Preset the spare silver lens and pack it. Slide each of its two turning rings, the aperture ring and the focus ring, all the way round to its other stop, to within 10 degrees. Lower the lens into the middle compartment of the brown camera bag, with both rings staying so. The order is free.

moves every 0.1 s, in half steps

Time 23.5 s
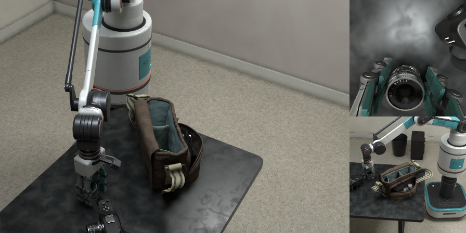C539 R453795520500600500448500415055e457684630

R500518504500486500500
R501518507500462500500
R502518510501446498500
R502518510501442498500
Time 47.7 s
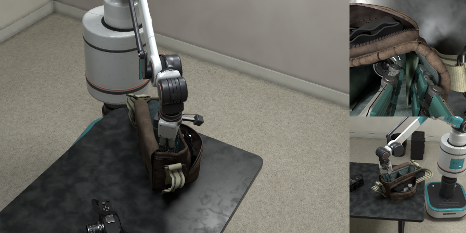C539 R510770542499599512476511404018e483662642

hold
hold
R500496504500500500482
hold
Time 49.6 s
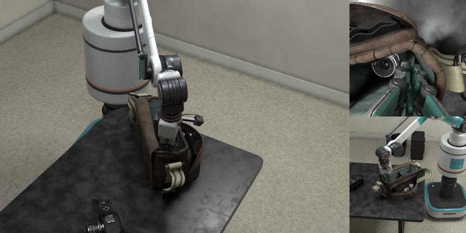C539 R510771543499599513476513404002e483662642

R499490515496514500500
R498490513496510498500
hold
hold
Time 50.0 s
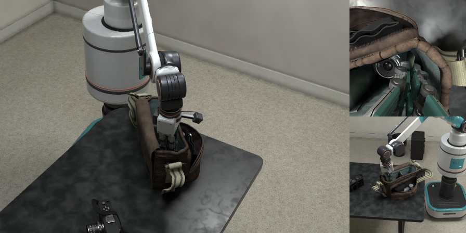C539 R510769545501599511469511405002e482659644

hold
R498496513494500499500
R495494524487500498500
R493494532484500497500
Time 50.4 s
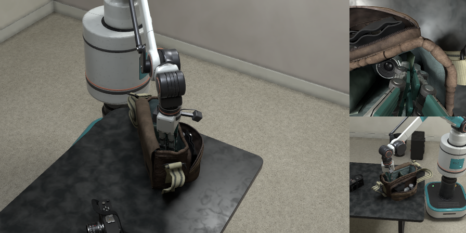C539 R509770547501600506469507405002e482655647

R493494532484502497500
R494494531484502497500
R495496529484500497500
R495498529488498497500
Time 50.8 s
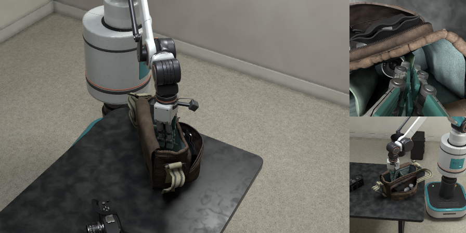C539 R508769553504600493469495405002e480645654

R493500528493498497500
R496500518
hold
hold
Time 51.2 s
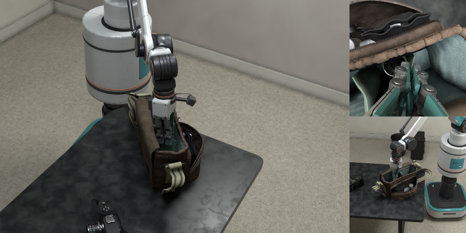C539 R507770556506599490469492405002e479642657

R499498502500500500510
hold
hold
hold
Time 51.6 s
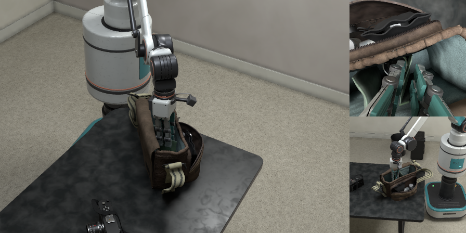C539 R507770556506599490470492405016e479642657

R499494502
R499484502
R500472504
R500458504
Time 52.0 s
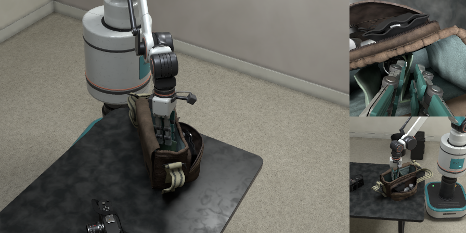C539 R507767556506599490469492405016e479641658

R500444504
R500430504499496502500
R500424504501492503500
R500432504502488505500
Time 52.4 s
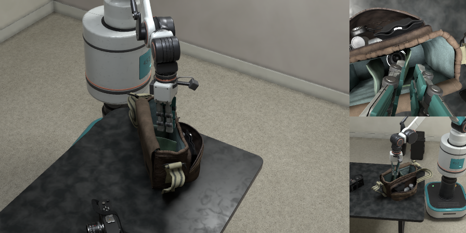C539 R508753557505599490472492404016e478635664

R501448503502484505500
R502464501500486504500
R499478502500490504500
R499488502
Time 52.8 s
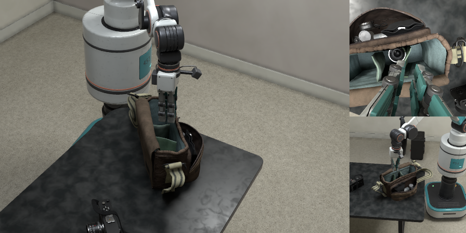C539 R508745557502600492482492402016e478633667

R499494502500498500500
hold
hold
R490490489494500499540
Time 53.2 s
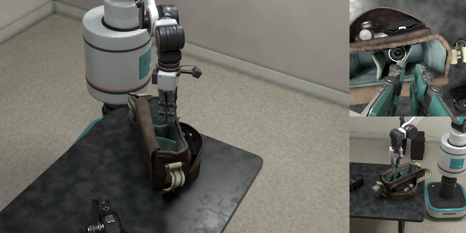C539 R508745557502600491483492402016e478633667

R481484471487498498540
R470478452481496498540
R461472437477496498540
R458470431473496496540
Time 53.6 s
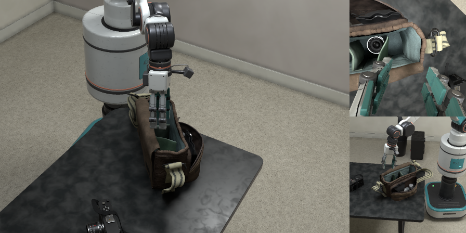C539 R501740544504597477485478404062e475633667

R459470432473496496523
R468474447479498499500
R477482465485500499500
R490488484489500499500
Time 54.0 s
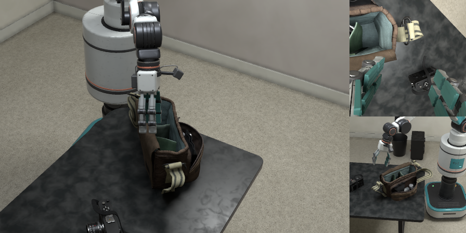C539 R495736533506593464486465407080e472633666

hold
R498496504
hold
hold
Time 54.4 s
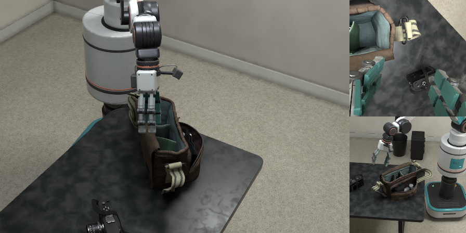C539 R495736533506593463486464408080e472633666

hold
hold
hold
hold
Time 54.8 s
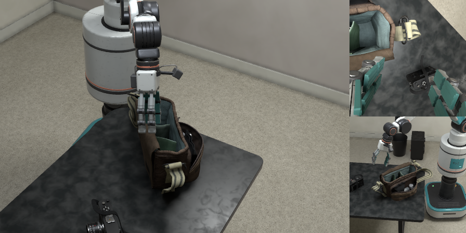C539 R495736533506593463486464408080e472633666

hold
hold
hold
hold
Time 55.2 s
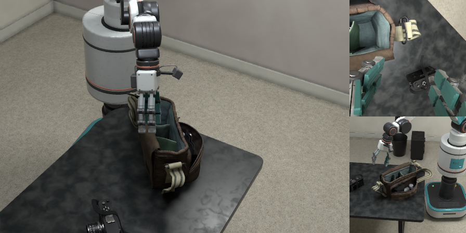C539 R495736533506593463486464408080e472633666

done
